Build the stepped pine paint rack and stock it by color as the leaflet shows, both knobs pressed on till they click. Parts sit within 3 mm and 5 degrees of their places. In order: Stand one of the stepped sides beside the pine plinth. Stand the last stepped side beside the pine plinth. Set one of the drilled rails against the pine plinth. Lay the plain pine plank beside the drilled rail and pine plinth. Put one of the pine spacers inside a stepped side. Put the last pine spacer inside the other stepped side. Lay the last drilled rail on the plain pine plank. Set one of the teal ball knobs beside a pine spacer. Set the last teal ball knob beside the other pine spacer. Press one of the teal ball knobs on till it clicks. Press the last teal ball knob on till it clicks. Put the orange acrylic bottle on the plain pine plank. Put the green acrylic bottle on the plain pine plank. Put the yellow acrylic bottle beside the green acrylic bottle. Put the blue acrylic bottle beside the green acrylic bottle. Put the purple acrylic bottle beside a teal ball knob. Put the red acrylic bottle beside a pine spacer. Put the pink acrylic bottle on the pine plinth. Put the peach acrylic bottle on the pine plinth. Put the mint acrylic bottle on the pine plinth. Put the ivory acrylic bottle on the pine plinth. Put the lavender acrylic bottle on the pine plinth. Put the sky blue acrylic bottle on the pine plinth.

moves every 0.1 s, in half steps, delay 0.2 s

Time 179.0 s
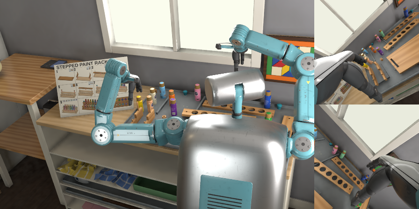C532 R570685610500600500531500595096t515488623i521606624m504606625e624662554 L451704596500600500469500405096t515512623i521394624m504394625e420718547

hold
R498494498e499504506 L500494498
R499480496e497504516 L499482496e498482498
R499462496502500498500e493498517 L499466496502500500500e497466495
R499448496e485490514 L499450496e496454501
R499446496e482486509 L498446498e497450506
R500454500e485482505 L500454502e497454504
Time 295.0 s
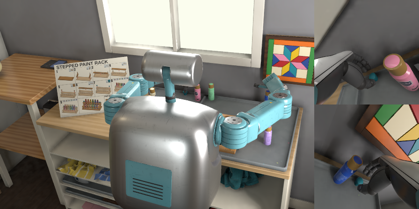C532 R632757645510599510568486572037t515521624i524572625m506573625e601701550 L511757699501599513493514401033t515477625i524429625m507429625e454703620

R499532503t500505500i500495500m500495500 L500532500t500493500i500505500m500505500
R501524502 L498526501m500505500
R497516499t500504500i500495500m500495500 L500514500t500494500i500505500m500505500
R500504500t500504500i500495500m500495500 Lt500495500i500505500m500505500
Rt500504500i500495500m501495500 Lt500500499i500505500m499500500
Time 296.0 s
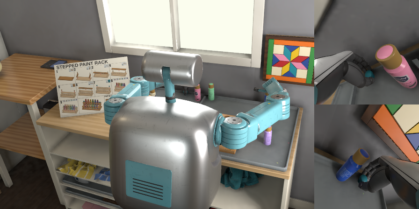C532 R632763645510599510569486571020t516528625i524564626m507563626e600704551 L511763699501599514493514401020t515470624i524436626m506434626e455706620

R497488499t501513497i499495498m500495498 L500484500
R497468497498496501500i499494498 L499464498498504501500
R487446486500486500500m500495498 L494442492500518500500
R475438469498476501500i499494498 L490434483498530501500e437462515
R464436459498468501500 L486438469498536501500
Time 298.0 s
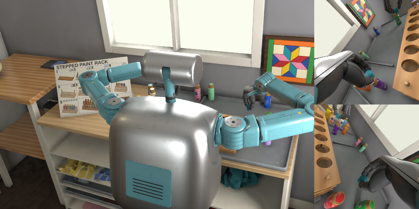C532 R581731599500600509476491597018t515529624i524563625m507562625e622689507 L493731639507600505412509453019t515469624i524436625m507435625e397692612

R453476460496462502500 L482476440496536502500
R463480466496464502500 L485484452496534502500
R478500479496476502500 L491504471496524502500
R490518492498488501500 L497520488
R497518497 L501518497
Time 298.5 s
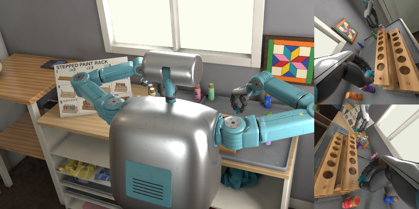C532 R567726587497600506445493583018t515529624i524563625m507562625e622687504 L488725622507600502401507485019t515469624i524436625m507435625e390690607

R500508500
hold
hold
hold
hold
hold
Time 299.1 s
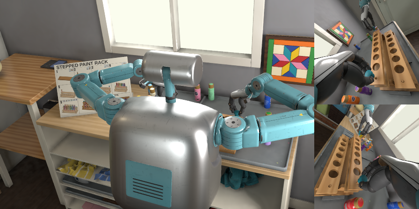C532 R566728585496600505441494580018t515529625i524563625m507562625e622688504 L487728620507600500401507489019t515469624i524436625m507435625e390692607

R501502502 L500502500
R502506504498500501500 L500508500501502502500
R502508504497500503500 L500512500499502503500
R501510502 L500512500
R500512500 L500512500t499490497
R500512500t502512497m499496499 L500512500
R500512500 L500512500
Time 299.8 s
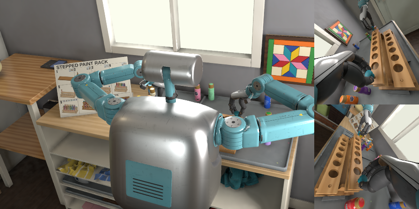C532 R566730586494600504441494581018t515529625i524563625m507562625e622689505 L487731620505600500401505490019t515469624i524436625m507435625e390692608

R500512500 L500512500
R500512500 L500510500
R500510500 L500510500
R500506500
R500504500
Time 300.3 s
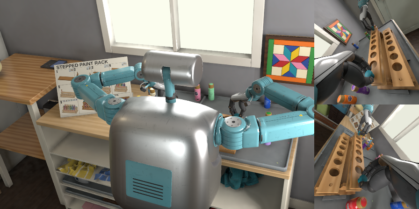C532 R566733586494600504441494581018t516529625i524563626m506562625e622690505 L487734620505600500401505490019t514469624i524436625m507435625e390693607

hold
hold
R500502500t500506498i500497499m500498499 Lt501495499i500502500m500503499
Rt499500500i500499500m500500501 Lt501500500i500500501m500501500
R500500500t500499500i500501500m500501500 Lt500501500i500499500m500499500
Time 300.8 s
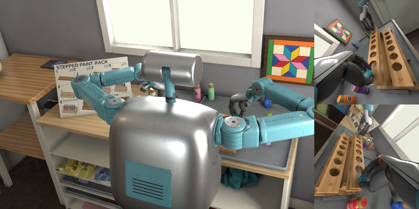C532 R566734586494600504441493580018t516529625i524563625m506561625e622690505 L487734620506600500401506490019t514469624i524436625m507435625e390693607

R500498500t500499500i500502500m500502500 L498498501t500501500i500498500m500498500
R500488500497500497500t500498500i500503500m500503500 L500488500500500504500t500502500i500498499m500497500
R500478500496500495500t500503500i499498500m501499500 L500478500t501498500i500501500m500502500
R498474501495500494500t500508499i499495499m501496499 L503474501501500506500t502494499i500504500m500504499e508480507
R497478499494500492500t500512497i499493498m500494498 L501478502499500507500t502489497i499505499m500506498
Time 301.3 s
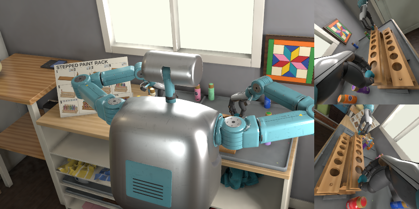C532 R566732586496600502441495581023t516527625i524566626m506564626e622690505 L487732620504600500401504490024t514471624i524434625m507432625e391693608

R499484498t499504500i500496500m500496500 L501482502t500499500i500501500m500502500
R499490498t499502501i500497501m500496501 L500490500501500502500t500499501i500504501m500503501
Rm500497501 L500494500i500502501m500503501
Rt500503500i500495500m500495500 Lt500498501i500505500m500505500
Rt500505500i500494500m500495500 Lt500496500i500506500m500505500
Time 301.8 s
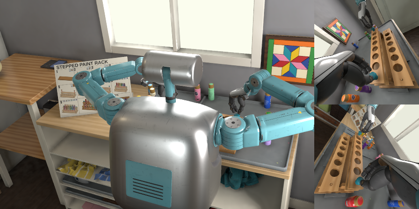C532 R566728585500600499441500581008t515535624i524559626m506557625e622687508 L487728620500600500401500490013t515466624i524439626m507438625e393690609

Rt500505500i500494500m500495500 L500502500t500495500i500506500m500505500
R500500500t500505500i500495500 L500504500t500495500i500506500m500505500
Rt500502499i500498499 L500508500t500495500i500505499m500505500
Rt501506498i499496498m500496498 L500512500t500498500i500502500m500501500
Rt501510497i499495498m499495498 L500516500t500495498i499504499m500503499
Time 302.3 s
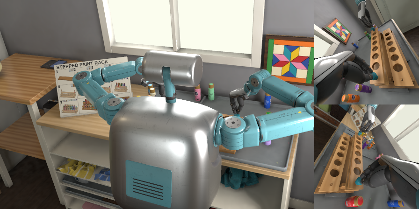C532 R566728585500600499441500581000t515541625i524552626m506551626e622687508 L487728620500600500401500490000t515460625i524447626m507445625e393690609

Rt501508498i499496499 L500516500t500491497i499506498m499504498
Rt500503499i500498499m500498499 L499518498t501490496i498507497m499504498
Ri499498499 L497518499t501492497i499505498m500503499
Lt501494498i499503499m500501500
hold
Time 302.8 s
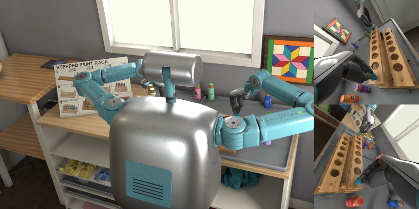C532 R566727585500600500441500581000t515542624i524550625m506550625e622687508 L488730620501600500401501490000t515458624i524449625m506449624e393691609

hold
R499504503 L498502501
R499508503 L498488501
R500512500 L500478509498498501500
R501514497e500498496 L500478520500496500500
R500516500 L504494544500494500500t500501499i500497500m500496500
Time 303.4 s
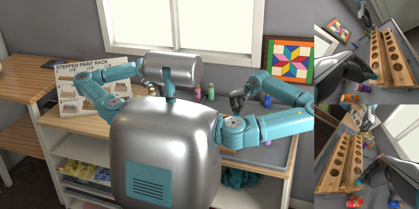C532 R566729586500600499441500581000t515541624i523551625m507550625e622687508 L487729620500600500401500490000t515457624i524449626m506449625e393690609

R500518500 L506512567500490500500t500513501i501486501m500488501
Rt501508498i499496499m500498499 L509524588500488500500t500520501i501482501m500483501
Rt501511497i499495499m499497499 L510528601500486500500t500520501i500485500m500482501
R502500499t501511496 L508528606500486500500i499488499e532506518
R504486498i499496498 L507524609503488501500
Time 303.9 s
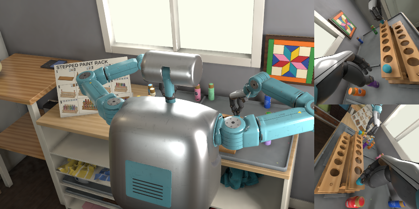C532 R566730586500600500441499581000t515541624i523550625m507549624e622687508 L489730636500600499402500482021t515471625i525435626m506435625e396691612

R510478502t501506498i499498499m500498500 L509518608503490501500
R520476506m500498499 L509514603
R546490519t501499500i500503500m501504500 L509512588502496499500
R571506527t500487501i501512502m501511500 L506514567
R589520532t500480501i501521501m500521501 L503518540
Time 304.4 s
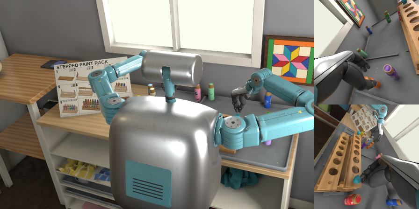C532 R569726587500600500441500581000t515542624i523550625m506550625e621686507 L490735664500600499404500474039t515480625i524426625m506426626e408693618

R598528533t500480500i500516500m500520500 L502522519
R601532536i500514499 L501516506
R599532535i500506499
R586528531
R568524524e497504519
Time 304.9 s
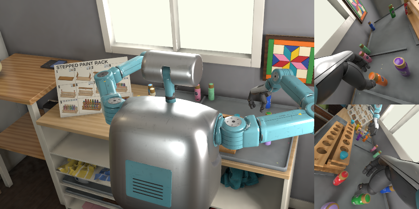C532 R593732595499600499441500581037t515521624i524572626m506573625e622690507 L491739672500600499404500473039t515480625i524426625m506426626e415696620

R541524514
R519524507
R507518501
hold
hold
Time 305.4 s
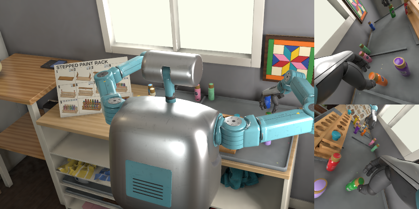C532 R606739600499600499441500581039t515520624i524574626m507574625e621692512 L491739672500600500404500473039t515480625i524426625m506426626e415696620

hold
hold
L500514500
L501528502t500496500i500502500m500504500
L501534502t500493500i500505500m500506500e500508500
L500530500m500506500
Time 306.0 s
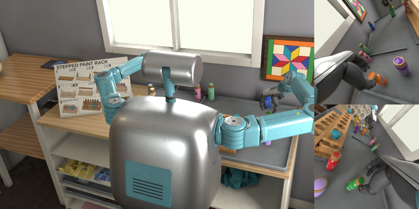C532 R606739600500600499441500581039t515520624i524574626m507574625e621692512 L491741672500600500404500473039t515480625i524426625m506427626e415696620

L500516500t500495500i500505500m500506500
R500500500 Lt500495500i500505500m500506500
L500500500t500495500i500505500m500506500
Lt500500499i500505500m500501499
Li500505500
